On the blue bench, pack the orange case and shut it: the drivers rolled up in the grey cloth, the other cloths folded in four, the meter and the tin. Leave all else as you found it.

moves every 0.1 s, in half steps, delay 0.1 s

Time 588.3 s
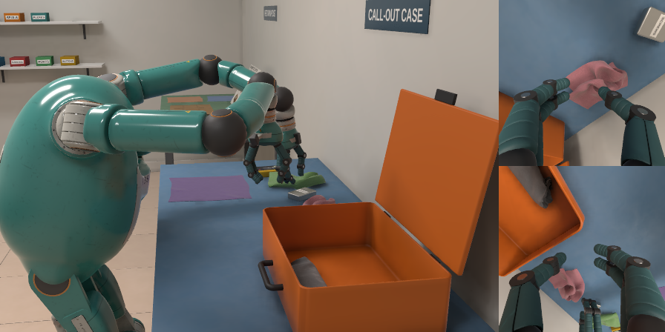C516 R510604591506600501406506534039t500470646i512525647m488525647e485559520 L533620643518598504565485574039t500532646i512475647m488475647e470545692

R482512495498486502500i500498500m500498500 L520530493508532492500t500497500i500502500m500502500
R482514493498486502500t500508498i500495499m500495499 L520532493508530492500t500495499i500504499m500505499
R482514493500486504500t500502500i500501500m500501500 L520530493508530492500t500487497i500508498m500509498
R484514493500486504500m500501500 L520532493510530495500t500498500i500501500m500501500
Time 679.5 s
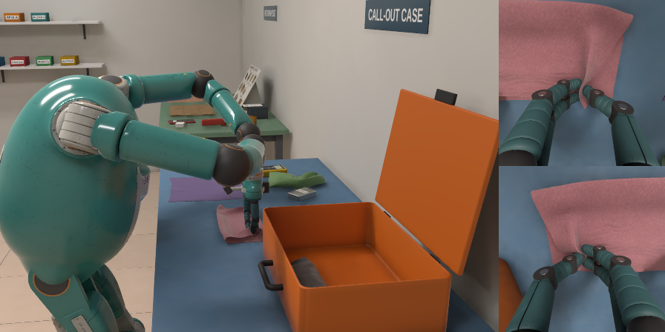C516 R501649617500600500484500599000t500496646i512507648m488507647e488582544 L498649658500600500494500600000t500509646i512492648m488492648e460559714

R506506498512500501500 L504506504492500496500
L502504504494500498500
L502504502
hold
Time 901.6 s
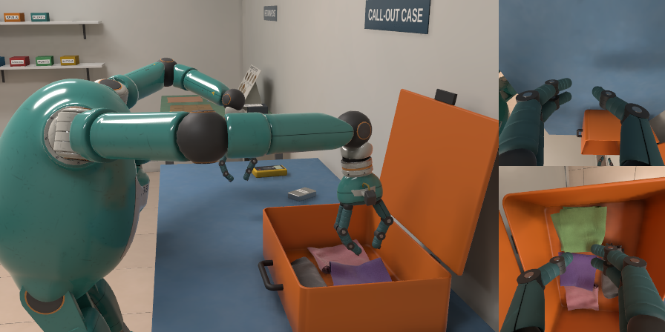C516 R557614505515599495402514486026t500478646i512521647m488521647e479552480 L490621652505594466599499512030t500524645i512477647m488477646e430549717

hold
R499496514502508498500t500492500i500508500m500508500 L512496497502488502500t500509500i500491500m500491500
R498494530506518498500t500483500i500516500m500516500 L526492494504476504500t500517500i500483500m500483500
R498492538506520498500t500476500i500524500m500524500 L531490492506470504500t500524500i500476500m500476500
R496492538506518498500t500479500i500522500m500522500 L531490492506470504500t500527500i500473500m500473500
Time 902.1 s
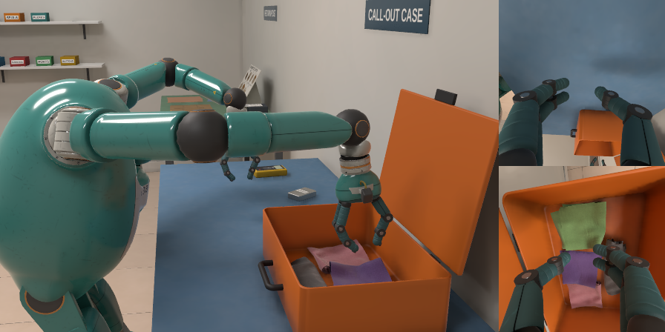C516 R556613508515599496401515493039t500471646i512527647m488527647e479551480 L493621651506595468598501521044t500531645i512470647m488470646e432549716

R496492538506518498500 L530490494506470504500t500521500i500478500m500478500
R498492536506520500500 L531490492506472506500
R498492536506520500500 L531490492506472506500i500494499
R498492536506518498500 L531490492506470504500
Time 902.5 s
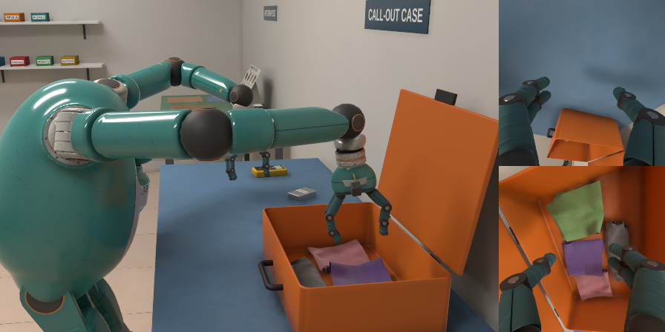C516 R556611517515599498402515508080t500451646i512548647m488548647e480551483 L500618650509596474590503542098t500558646i512443647m488443647e439548713

R496492538506518498500e505490510 L531490492506470504500
R496492536506520498500 L531490492506472504500
R498492536506520498500 L530490494506472504500
R498492538506518498500 L531490492506472504500
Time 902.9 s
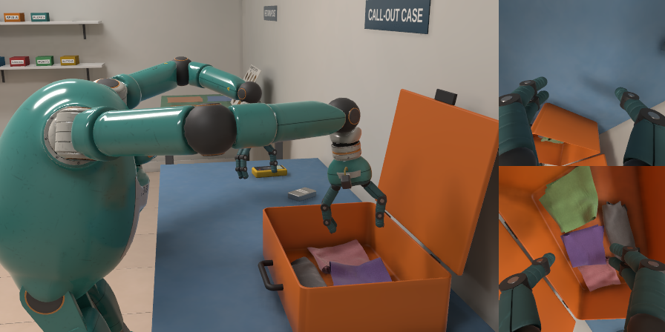C516 R555610525516599500404516523082t500450646i512549647m488549647e482549485 L507616648510598481579504562101t500560646i512441647m488441647e445547708

R498492536506518498500 L531490492506472504500
R496492536506520498500 L528490494504470504500
R496496540504520500500 L526494494502470502500e521488477
R495500546504518500500 L523498491502468500500e517490481
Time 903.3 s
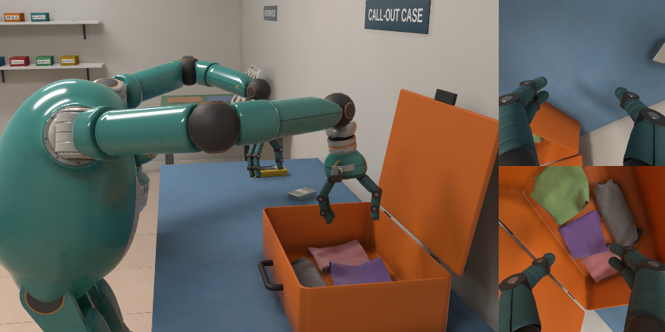C516 R554608533518598502409516538082t500450646i512549647m488549647e483549488 L513614647510599487563504578101t500560646i512441647m488441647e451546703

R497504546504518500500 L523500491502468498500
R497506546502518500500 L523502491500468498500
R497504546502520500500 L523498491500468498500
R495502546504520500500 L521498491502468500500
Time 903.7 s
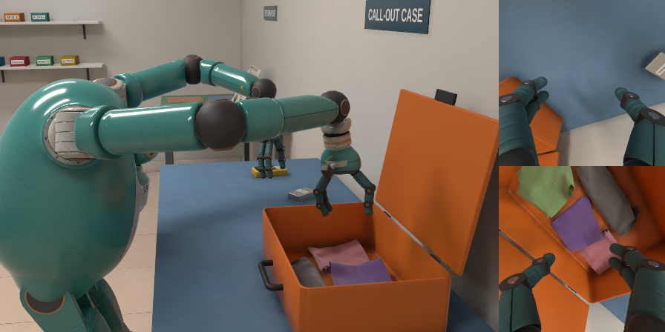C516 R553608543518598502415514551082t500450646i512549647m488549647e486549493 L518614645513599491542503591101t500560646i512441647m488441647e455545699

R495502546504518500500 L521500491500468500500
R495502546504518500500 L523502491500468498500
R495502546504518500500 L522502493502468498500
R497504546504520500500 L520500493502470500500
